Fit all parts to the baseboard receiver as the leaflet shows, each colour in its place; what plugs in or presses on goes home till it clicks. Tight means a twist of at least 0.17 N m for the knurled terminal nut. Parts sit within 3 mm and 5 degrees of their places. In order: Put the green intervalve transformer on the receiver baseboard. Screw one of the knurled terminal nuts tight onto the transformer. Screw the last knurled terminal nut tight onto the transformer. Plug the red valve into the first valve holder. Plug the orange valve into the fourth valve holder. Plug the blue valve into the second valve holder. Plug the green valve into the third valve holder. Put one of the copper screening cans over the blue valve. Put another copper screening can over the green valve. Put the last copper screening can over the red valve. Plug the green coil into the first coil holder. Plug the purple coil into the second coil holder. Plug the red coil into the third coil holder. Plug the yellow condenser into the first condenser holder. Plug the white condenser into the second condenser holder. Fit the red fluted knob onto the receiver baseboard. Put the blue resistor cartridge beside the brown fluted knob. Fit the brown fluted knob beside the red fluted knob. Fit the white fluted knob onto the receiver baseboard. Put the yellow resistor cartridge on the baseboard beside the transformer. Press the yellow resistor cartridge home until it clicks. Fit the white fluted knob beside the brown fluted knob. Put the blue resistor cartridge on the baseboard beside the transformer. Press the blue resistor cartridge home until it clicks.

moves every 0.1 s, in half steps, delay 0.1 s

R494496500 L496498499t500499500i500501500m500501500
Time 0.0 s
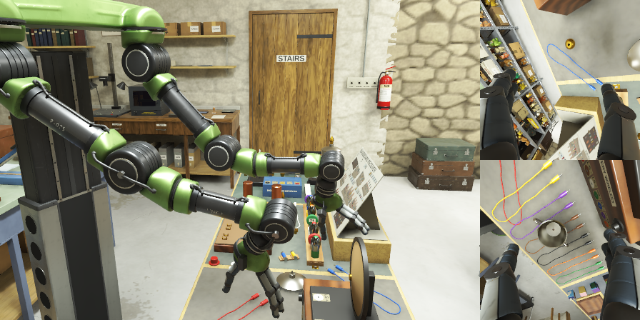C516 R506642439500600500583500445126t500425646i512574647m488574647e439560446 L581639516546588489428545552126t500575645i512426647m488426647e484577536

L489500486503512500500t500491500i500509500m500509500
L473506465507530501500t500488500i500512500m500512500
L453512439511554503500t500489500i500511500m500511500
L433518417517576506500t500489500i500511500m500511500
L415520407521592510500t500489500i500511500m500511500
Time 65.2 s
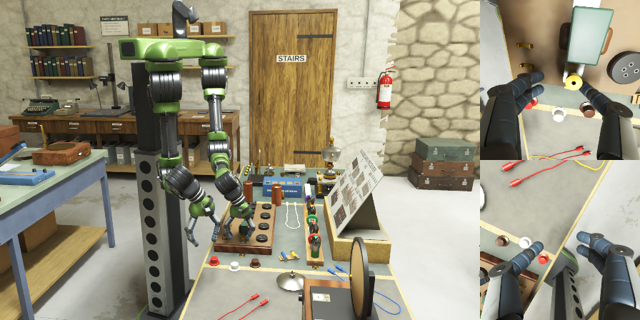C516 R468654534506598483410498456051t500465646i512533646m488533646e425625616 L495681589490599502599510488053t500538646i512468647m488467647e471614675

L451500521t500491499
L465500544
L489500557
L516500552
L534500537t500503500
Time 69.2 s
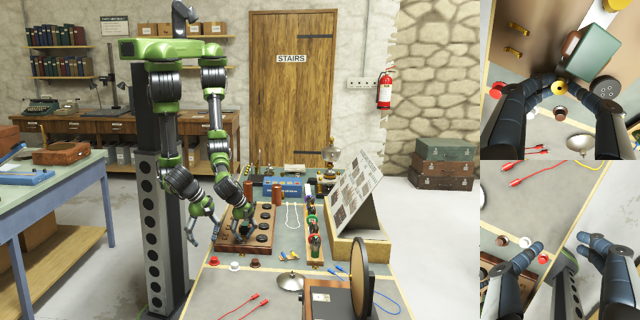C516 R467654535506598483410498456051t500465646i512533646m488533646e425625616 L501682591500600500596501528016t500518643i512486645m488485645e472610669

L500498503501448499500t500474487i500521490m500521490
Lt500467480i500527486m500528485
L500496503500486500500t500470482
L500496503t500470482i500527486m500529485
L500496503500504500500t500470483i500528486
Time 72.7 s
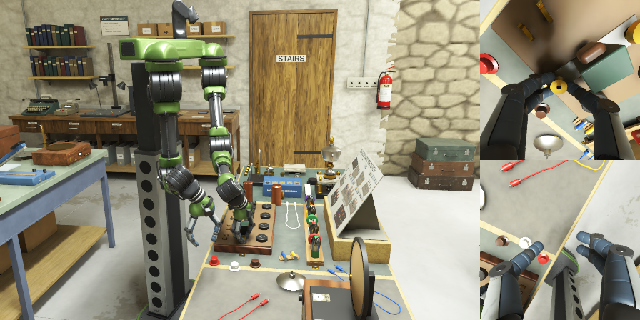C516 R468654534506598483410498456051t500465646i512533646m488533646e425625616 L501683591501600500576500565014t500516644i512484646m488486646e474606663

L497496503500580500500
L497496503500598500500t500468481
L497496503500608500500
L497496503500610497500
L497496503500610497500
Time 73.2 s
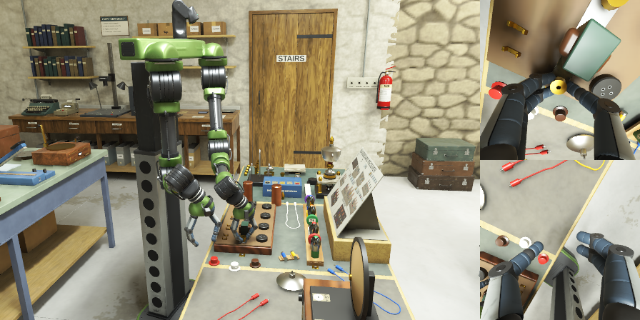C516 R468654535506598483410498456051t500465646i512533646m488533646e425625616 L501683591499600500598501520013t500516643i512484646m488486646e472612672

L497496503500604497500
L499496504499576499500
hold
hold
hold
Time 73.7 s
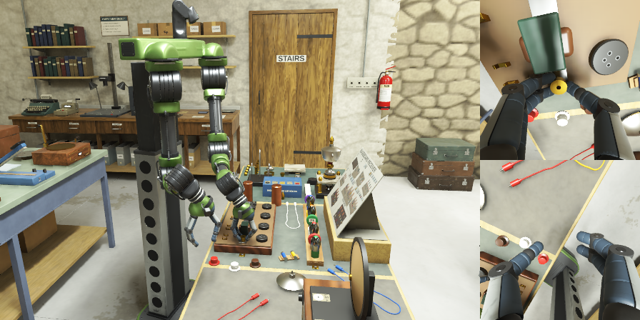C516 R467654534506598483410498456051t500465646i512533646m488533646e425625616 L501683591499600500592501460013t500516644i512485646m488486646e471617682

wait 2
L499494504t500483492i500515494m500515494
Lt500501500i500501500m500501500
L499494504500498497500t500501500i500499500m500499500
L500496506500490497500t500502500i500497500m500497500
L501498504499460499500t500502500i500496500m500496500
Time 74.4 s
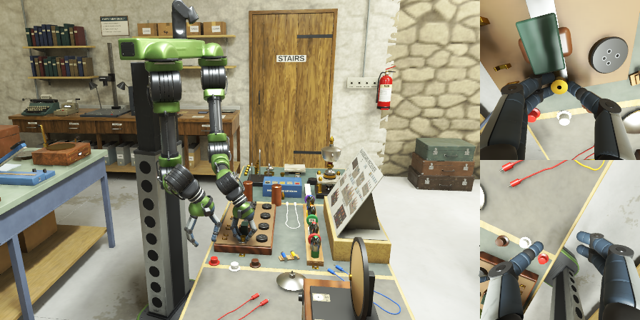C516 R467654534506598483410498456051t500465646i512533646m488533646e425625616 L501682591500600500591500459017t500519644i512483646m488485646e470617683

L500498503500428500500
L500498503500394500500
L499498501500376500500t500499501i500504500m500503500
L500498503501370499500t500498501m500504500
L499496504501378499500
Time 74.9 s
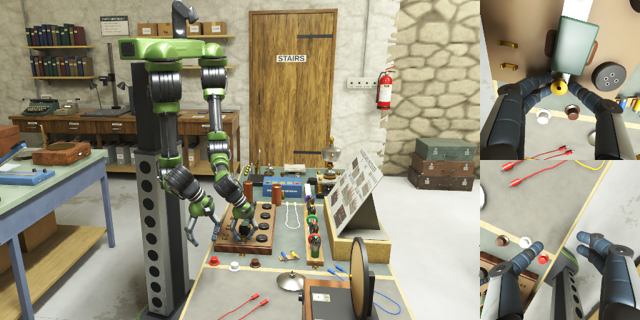C516 R467654535506598483410498456051t500465646i512533646m488533646e425625616 L501682591499600500600501509022t500520644i512480646m488482646e471613674

L500496506501408499500t500496500i500505500m500499500
L500494506501442499500t500494498i500504499m500505499
L500496503t500480491i500515494m500517493
L500498503500494500500t500475486i500520490m500524489
L500498500500522500500t500476488
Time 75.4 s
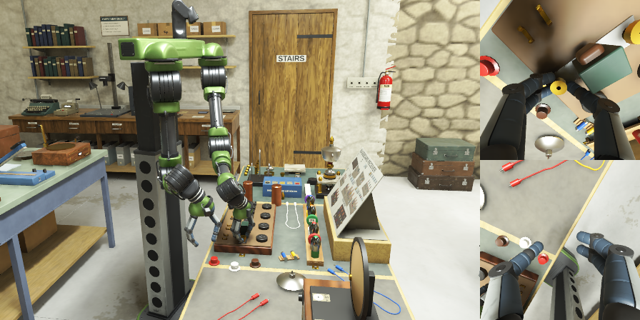C516 R467654534506598483410498456051t500465646i512533646m488533646e425625616 L501682592500600500577500564016t500517645i512485646m488483647e474606663

L500498500500550500500t500476488i500520491m500523490
L500496500500578500500m500523490
L500496500499596499500t500473486i500523490m500526488
L500496500499606499500t500470483i500525488m500528486
L499496501499608499500t500467480i500528485m500531484
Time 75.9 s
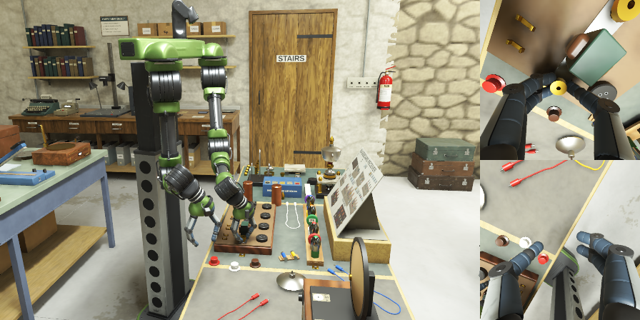C516 R467654535506598483410498456051t500465646i512533646m488533646e425625616 L501683591499600501591500541014t500516644i512486646m488484646e472610669

L497496500499608499500
L499496499499602499500i500527486
L499496499499574499500i500525487
L497496500499542499500
Li500527486m500529485
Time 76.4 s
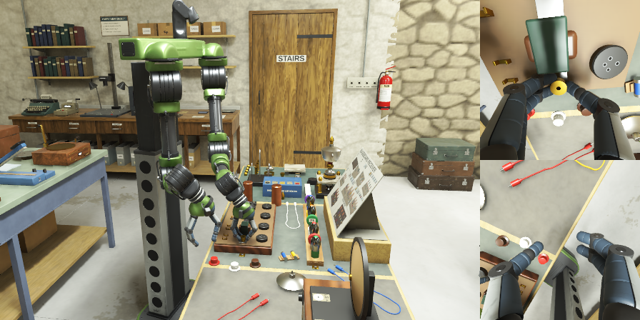C516 R468654535506598483410498456051t500465646i512533646m488533646e425625616 L501683591500600500593500464013t500516644i512486646m488485646e471617682

hold
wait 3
Lt500474487i500522490m500522490
L499496504t500491496i500508497m500508497
L499496504500498500500t500501500i500499500m500499500
L499498504500490500500t500502500i500498500m500498500
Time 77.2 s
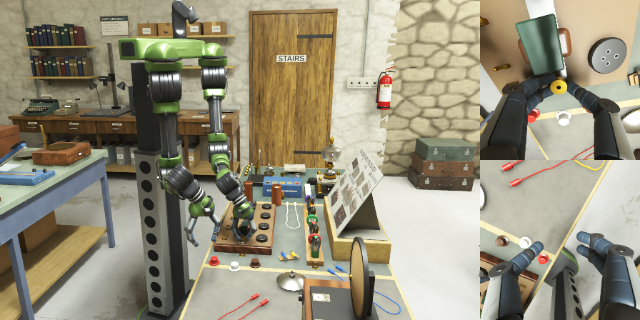C516 R467654534506598483410498456051t500465646i512533646m488533646e425625616 L501682591500600500591500459014t500517644i512485646m488486646e470617683

L499498504500460500500t500503500i500497500m500497500
L499498504500428500500t500503500i500496500m500497500
L500498503500396500500
L500498503500376500500t500503501i500503500m500504500
L499498501501370499500
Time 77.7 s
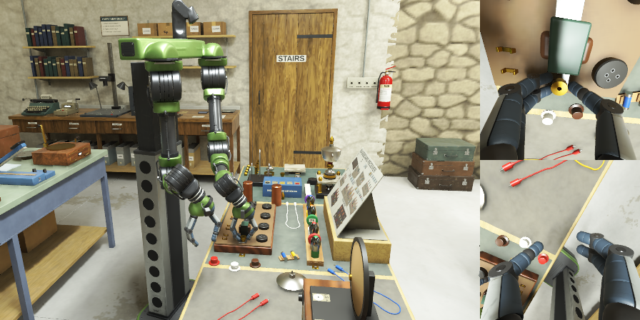C516 R467654535506598483410498456051t500465646i512533646m488533646e425625616 L501682591499600500600501500023t500521644i512481646m488481646e471615678

L500498503501378499500
L500496503501408499500i500504501m500499500
L501494504501442499500t500494498i500504499m500506498
Lt500479492i500515494m500517493
L500498503500494500500t500467483i500525487m500528487
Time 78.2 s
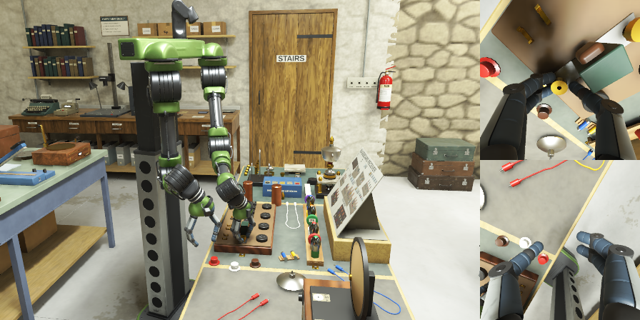C516 R467654534506598483410498456051t500465646i512533646m488533646e425625616 L501682591500600500577500563019t500521644i512485647m488484647e473606664

L501498501500522500500t500468481i500527485m500530484
L501498501500550500500t500469482i500528485m500532484
L500498500500578500500
L500498500499596499500
L500498500499608499500m500530484
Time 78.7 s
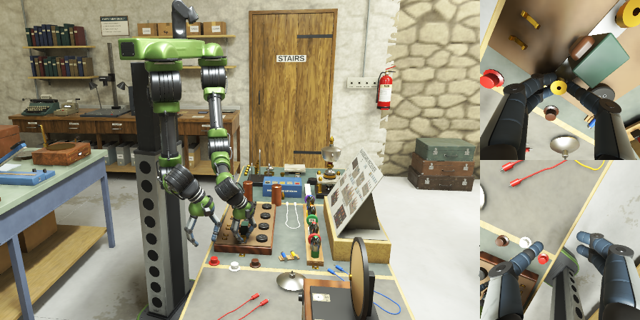C516 R467654535506598483410498456051t500465646i512533646m488533646e425625616 L501682591500600500588500547013t500516643i512487646m488486646e473608666

L500498503499610499500
L499498507501610499500i500531483m500525486
L497498508500604497500i500533483m500522488
L500498511500576497500i500535481m500514492
L501498513i500536480m500509495
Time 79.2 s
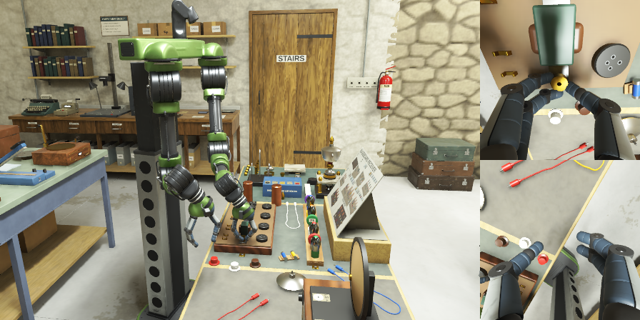C516 R467655534506598483410498456051t500465646i512533646m488533646e425625616 L501682589499600500595501469006t500515642i512482647m488502640e471616679

Lt500470482i500538479m500496503
Li500538478m500492505
hold
Li500539477m500491506
Lt500484492i500522491m500496503
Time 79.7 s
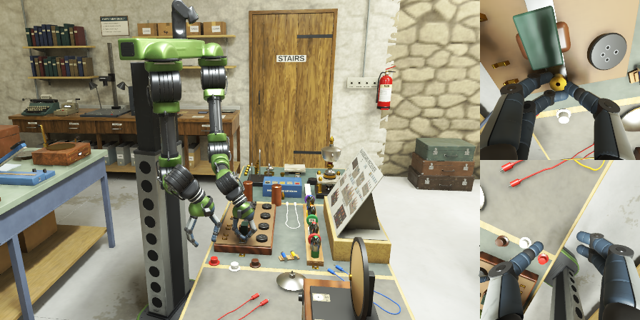C516 R467654534506598483410498456051t500465646i512533646m488533646e425625616 L501682590500600499591500458003t500514642i512481647m488506637e471617683

L499502513t500501500i500501500m500501500
R513496513t500501500i500499500m500499500 Lt500502500i500499500m500499500
R537494528500498500500 L499500513t500503500i500498500m500497500
R572494549500496500500 L500478511t500503500i500497500m500494501
R605496567500494500500 L503440511
R628500581501492499500 L513406518500496500500t500508501i500493500m500479506
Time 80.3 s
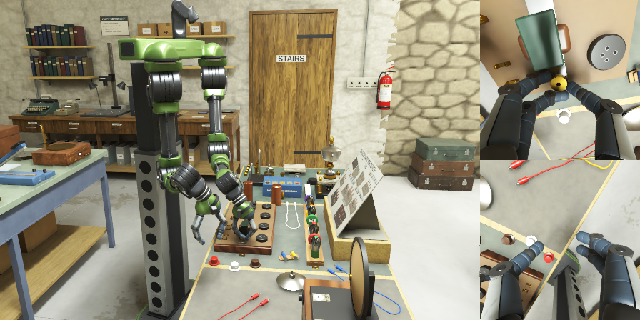C516 R475654539506598483411497455050t500466646i512533647m488533647e425625617 L501681590500600500591500458010t500519643i512478647m488506636e470617683

R638502591501490499500 L528390525500490500500t500515502i500489499m500469508
R642504593503488500500 L558402544500482500500t500513502m500470507
R643506591504486499500 L594424565501474501500m500478505
R646506591504486499500 L622448584501468501500m500488502
R646508594504486499500 L639466595500466500500t500502501m500494501
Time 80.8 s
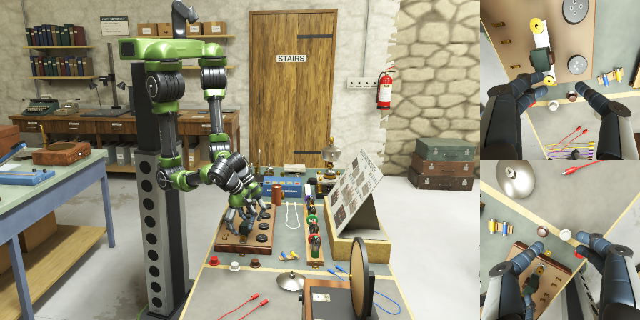C516 R503655556506599485414497448050t500466646i512533647m488533647e426625615 L512662598500600500595500468046t500533645i512467647m488472646e472618686

R646506594504486499500 L643478603501464499500
R645508595504486499500 L645484604501462499500m500498500
R645508593504486499500 L646490603501460499500
R645510593503486497500 L646494603500460500500
R645512590501486499500 L646498603501460499500
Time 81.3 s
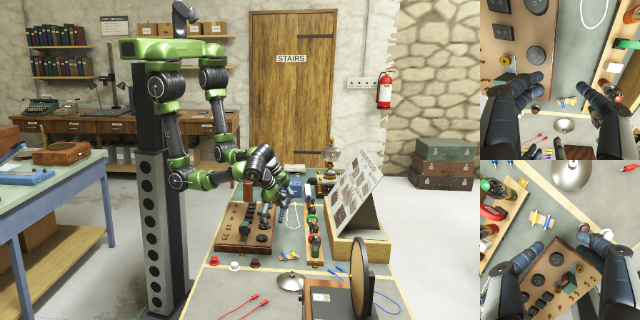C516 R533657575507599488420499440050t500466646i512533647m488533647e438623608 L542658618500600500600500494050t500534646i512467646m488468646e480619692

R645512593501486499500 L646500603501462499500
R643514591503488500500 L643504600500466497500
R640516588504488499500 L636510595500472497500
R625520579 L614518581500480497500
R599522565501494499500 L581530560501488499500
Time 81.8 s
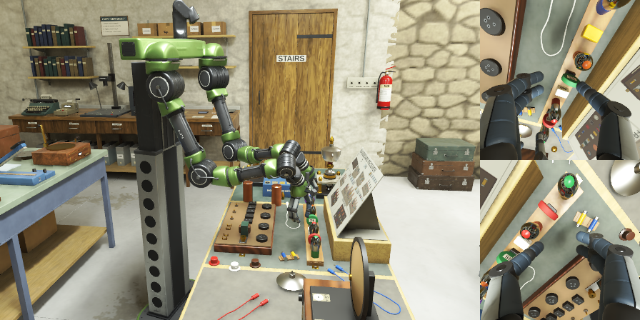C516 R563660593508599490426499433050t500466646i512533647m488533647e460618607 L572659638500600500598500518050t500534646i512467646m488467646e491617693

R567520544 L547530535
R534512522 L520520517
hold
hold
hold
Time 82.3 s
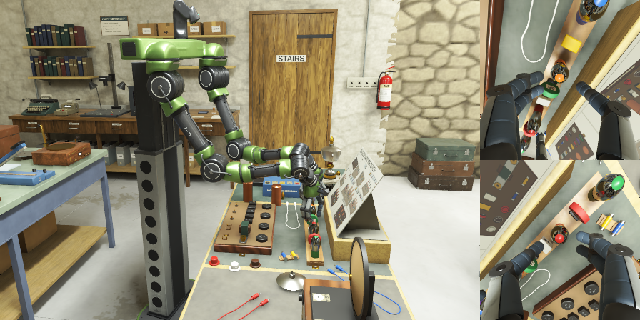C516 R574664600508599491427499432050t500466646i512533647m488533647e471612608 L581664644500600500598500522050t500534646i512467646m488467646e496616694

hold
hold
hold
R503534500 L499490530500496500500
R504568499 L500482562500494500500
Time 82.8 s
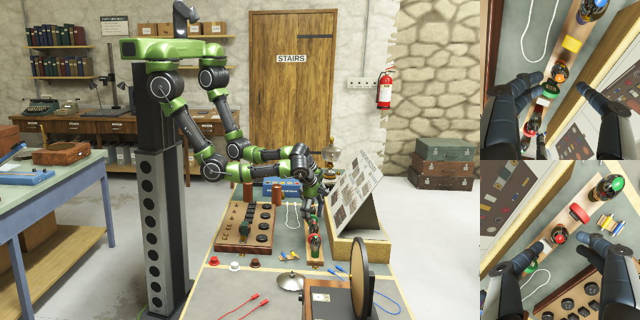C516 R575664600508599491427500432050t500466646i512533647m488533647e471612608 L581664644500600500598500522050t500534646i512467646m488467646e496616694

R503596500 L502474606500486500500
R500598500t500504500i500496500m500496500 L503470636500478500500
R499590501t500505500i500495500m500495500 L505468657500470500500
R497576500t500509500i500491500m500491500 L505468665500466500500
R497550500t500512500i500488500m500488500 L502468668500462500500
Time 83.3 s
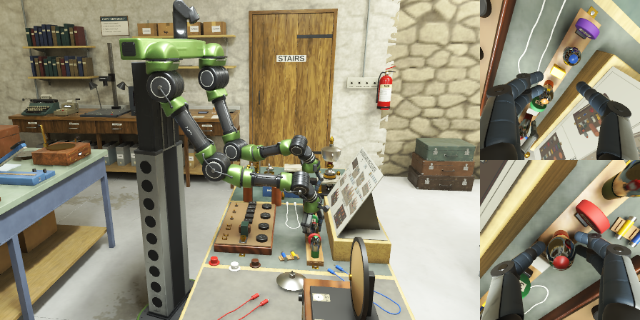C516 R575682600508599491427500432043t500469646i512529647m488529647e474611607 L582658668500600500594500535050t500534646i512467646m488467646e492619702

R497526500t500512500i500488500m500488500 L504468667500460500500
Rt500505498i500497499m500497499 L504468667501456501500
R499502501t500513495i500491497m500490497 L504470667503456500500
Rt500524488i500483493m500481492 L504472667503454500500
R499496501t500529485i500477491m500476490 L504472667503454500500
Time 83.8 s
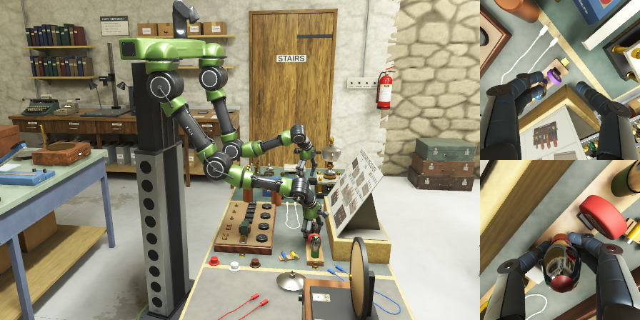C516 R575687600508599491427500432024t500480645i512520646m488521646e475610607 L583652702500600499580500561050t500534646i512467646m488467646e489621712

R497486500t500527486 L504472667500454500500
R497472500t500526487i500477491m500475490 L505472668500454500500
R496454504 L505472668501454499500
R487440516 L502474668503456500500
R471430547t500526488 L502476668503460500500
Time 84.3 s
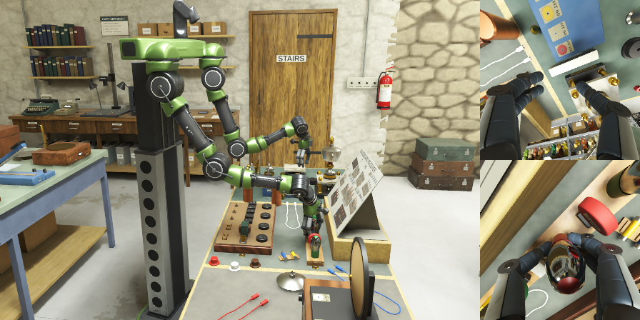C516 R575683600508599491427500432022t500482643i512520646m488521646e474611607 L585647737500600499556501583050t500534646i512467646m488467646e493620719

R449426579 L502476668503462500500
R430432613499500501500 L502480665503466500500
R417444635 L502484657503470500500
R410458648497500503500 L502492632500478500500
R407470650499500504500 L501500602
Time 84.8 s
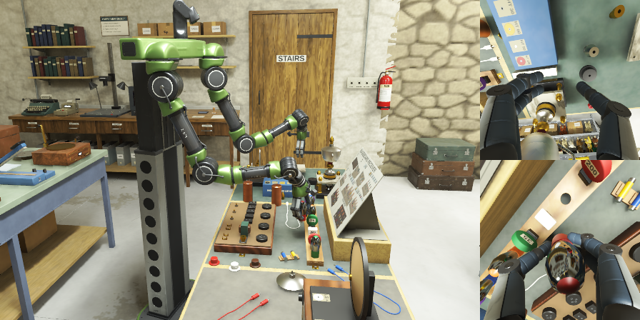C516 R564669620508599490427499432022t500482643i512520646m488521646e462617614 L586643771500600500533500594050t500534646i512467646m488467646e501616729

R407482650499502504500 L500502559
R407490650499502504500 L499500527503498500500
R406498652 L499498507
R407504653497500503500
R409516649
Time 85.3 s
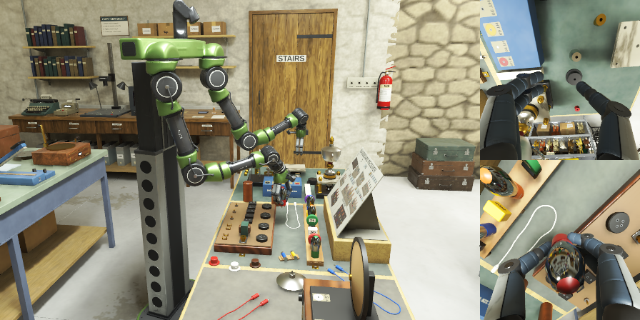C516 R545667651506599488426496433022t500482643i512520646m488521646e448622621 L587644782500600500529500596050t500534646i512467646m488467646e505614735

R414524640
R430536613
R448540581501500501500
R471530544
hold
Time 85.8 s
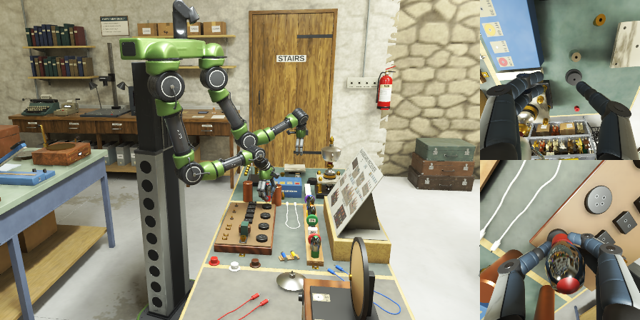C516 R531673676505599487426494433022t500482643i512520646m488521646e442623626 L587644782500600500529500596050t500534646i512467646m488467646e505614734

Rt500525488i500477490m500474489
R497500500
hold
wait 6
R497498497 L496496496
hold
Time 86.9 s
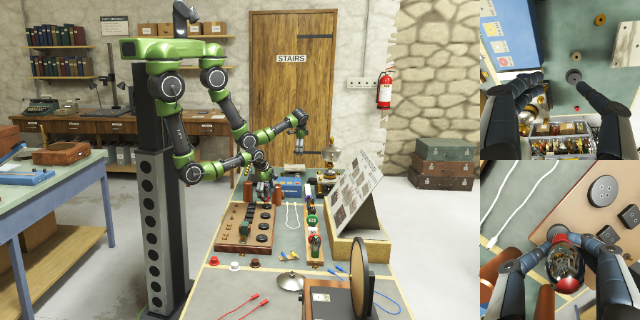C516 R530674678504599487426495433022t500481643i512520646m488521646e442623626 L587644782500600500529500596050t500534646i512467646m488467646e505614734

hold
Rt500525489
hold
hold
R501510499501500501500
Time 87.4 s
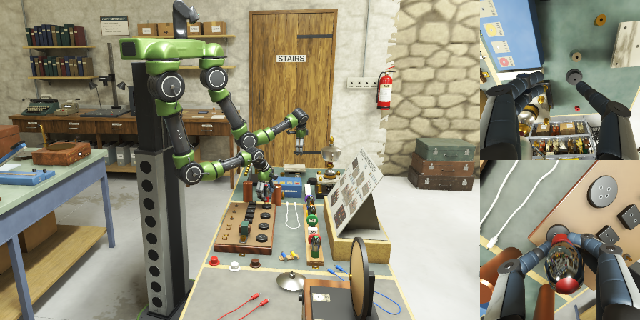C516 R530674677504599487426495432022t500481644i512519646m488521646e442623626 L586644781500600500529500596050t500534646i512467646m488467646e505614734

R504522499
R504532499503500503500
R503534500
R497528497
R496518499
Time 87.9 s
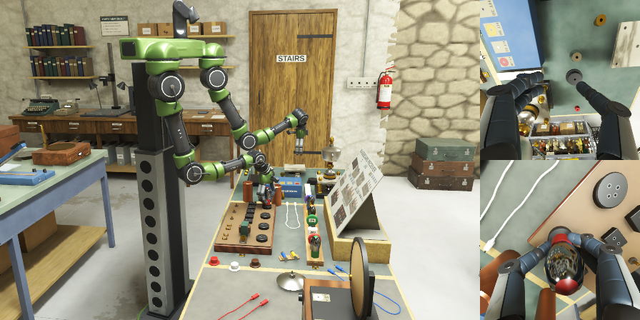C516 R531678678503599488427494432022t500481644i512519645m488521646e443622626 L586644781500600500529500596050t500534646i512467646m488467646e505614734

hold
hold
hold
R494526497
R494536497
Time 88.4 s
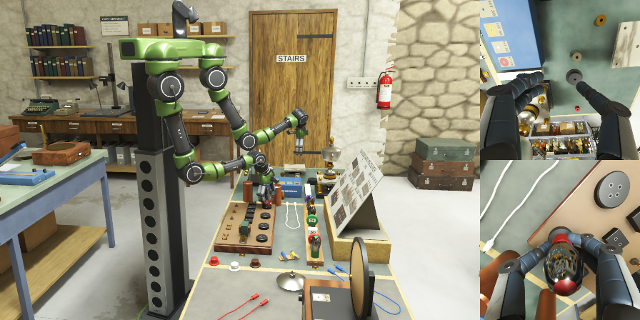C516 R531679678503599489427495432022t500481644i512519645m488521646e443622626 L586644781500600500529500596050t500534646i512467646m488467646e505614734

R496536499
R494530497t500526487i500478491m500476491
hold
hold
hold
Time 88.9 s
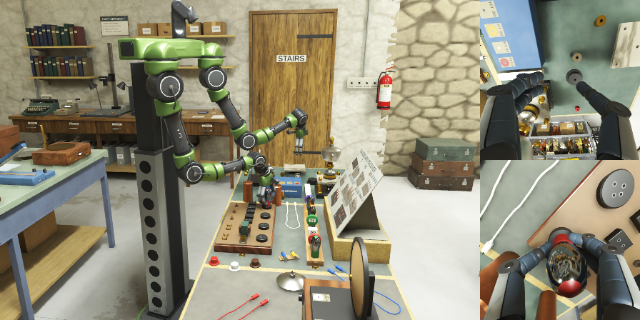C516 R532680678504599489426495432022t500483642i512521645m488522646e444622627 L586643781500600500529500596050t500534646i512467646m488467646e505614734

hold
R493510496
R493496496500500500500
R493494496
hold
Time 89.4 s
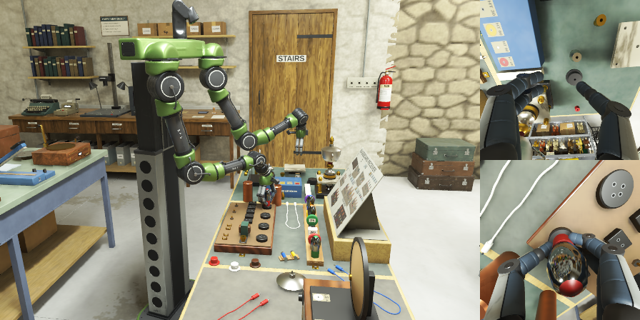C516 R532680678503599488427494432022t500483642i512521645m488523646e444622627 L586644781500600500529500596050t500534646i512467646m488467646e505614734

hold
hold
hold
hold
Rt500514495i500488497m500487497
R496500499t500501500i500499500m500499500 L496498493
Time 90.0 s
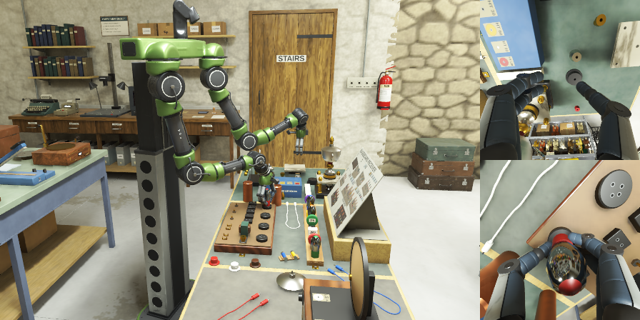C516 R531680678503599489426495432022t500482643i512520645m488522646e443622626 L586643781500600500529500596050t500534646i512467646m488467646e505614734

R496498499t500499500i500501500m500501500 L496498467500502500500
R496496499t500498500i500503500m500503500 L494500435500506500500
R496482499t500497499i500504499m500504499 L495504394500514500500
R496464499t500492501i500508500m500508500 L492508363500522500500
R499438499t500489501 L491512342500528500500
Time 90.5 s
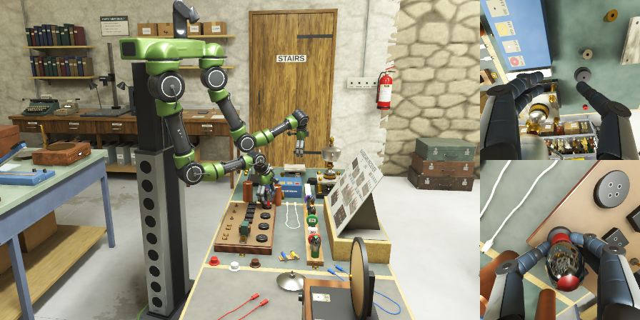C516 R531678677503599488426494432030t500478643i512524646m488525646e443622626 L586644770500600500534500594050t500534646i512467646m488467646e502616731

R499420499t500490502i500506501 L491514333499534499500
R499406499t500494501 L491516330499538499500
R497402497t500498501 L491518330499542499500
R501420487 L491520330500544500500
R504442470500502500500i500501500 L491520330499544501500
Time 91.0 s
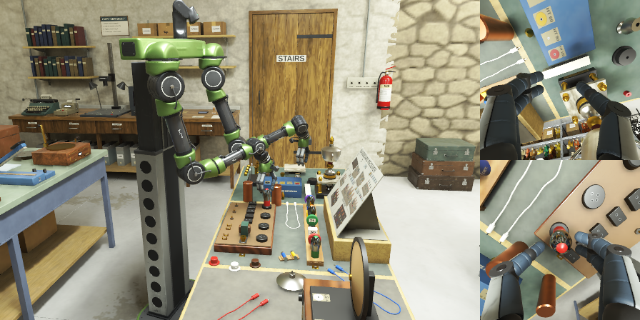C516 R531663677504599489427495432046t500468645i512531646m488531647e444622627 L585647739500600501554499584050t500534646i512467646m488467646e494620720

R510462436500506500500 L491520330499546501500
R515468402500512500500 L491520330497546500500
R521468368499518501500 L491520330499546499500
R523468351499524501500 L491520330499546499500
R526466343500528500500 L491522330499544499500
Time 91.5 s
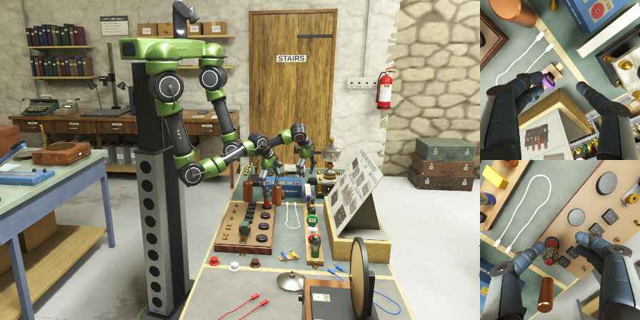C516 R534653660502599489422495438047t500468645i512531646m488531647e443623624 L583652701500600501580499560050t500534646i512467646m488467646e489621713

R527468339500532500500 L492522332497544500500
R527470336499532499500 L491524333497540500500
R527472336497532500500 L491526333499538501500
R527474336497532500500 L491528336499534499500
R526476337497532500500 L491530344500530500500
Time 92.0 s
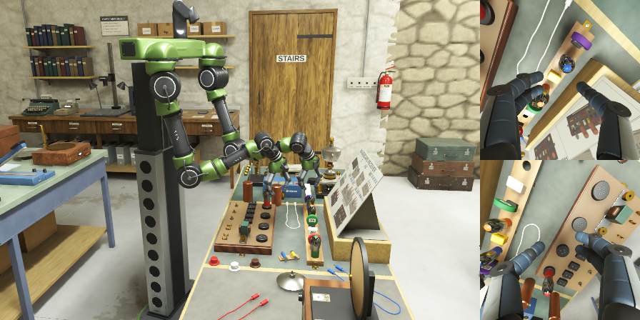C516 R540647627500599489410495456047t500468645i512531646m488531647e444623618 L582657666500600501594500534050t500534646i512467646m488467646e491619704

R525480339499528499500 L494532370499522499500
R525484347499524499500 L494530401
R521494371500516500500 L495520442
R515504402 L497510475497502500500
R507506442497504500500
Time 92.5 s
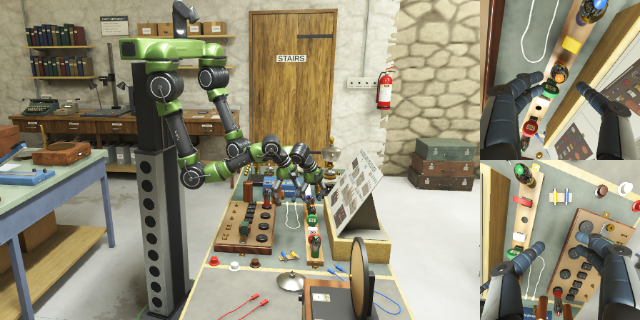C516 R545644596498599489404495473047t500468645i512531646m488531647e450621612 L581663644500600501597499523050t500534646i512467646m488467646e496616694

hold
L497498503
hold
R499500501500500500500
hold
hold
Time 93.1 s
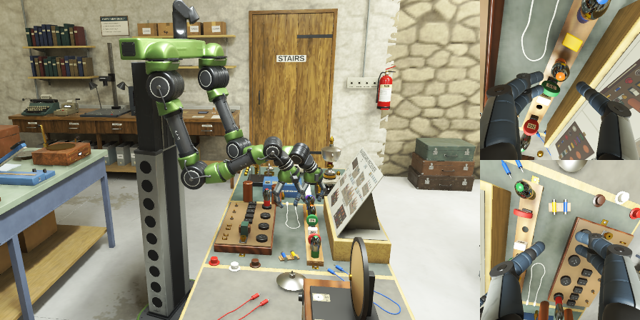C516 R546645591498599488404494474047t500468645i512531646m488531647e452621610 L581663643500600500597500522050t500534646i512467646m488467646e496616693

hold
R500498503 L499500504
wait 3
R499500501
L499498501
hold
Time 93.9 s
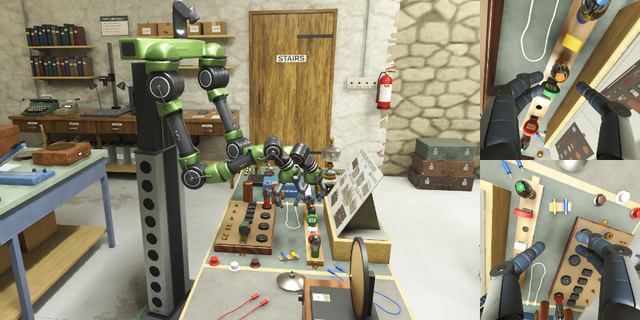C516 R546645591498599488404494474047t500468645i512531646m488531647e452621610 L581664644500600500597500522050t500534646i512467646m488467646e496616694

R493494490500502500500 L500518503
R483486469500506500500 L500554506
R469478438500512500500 L500586506
R454472407500522500500 L499600504
R443470384500530500500 L497594503t500495500i500505500m500504501
R439470372500536500500 L497582500
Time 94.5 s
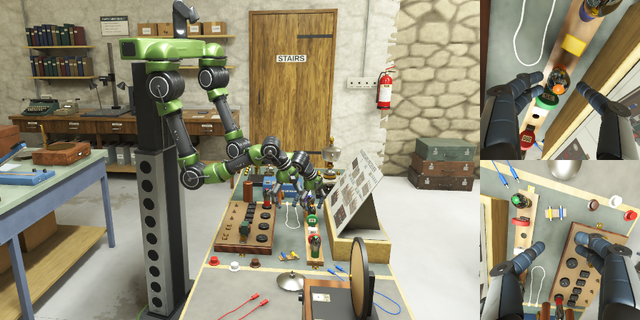C516 R543643583497599489402495479047t500468645i512531646m488531647e451621608 L581675645500600500597500522050t500534646i512467646m488467646e496616694

R436472366500538500500 L497560500t500488500i500512500m500511500
R436474363499538501500 L497536500t500487500i500512500m500512500
R436478366499536501500 L499516501t500488500i500512500m500512500
R437484370499534501500 L499506501t500492497i500506498m500507498
R446492387497530500500 Lt500483492i500512495m500513495
